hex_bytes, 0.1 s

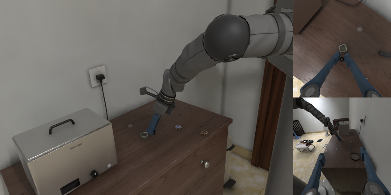R 271 324 1159, -66 28 -69, -73 -6 68, 124. L -19 504 800, -39 91 16, 39 0 92, 15. Camera 553, -3 41 91, 100 8 0

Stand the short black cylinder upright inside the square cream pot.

8008008008008008000008267FA812800800800E9A
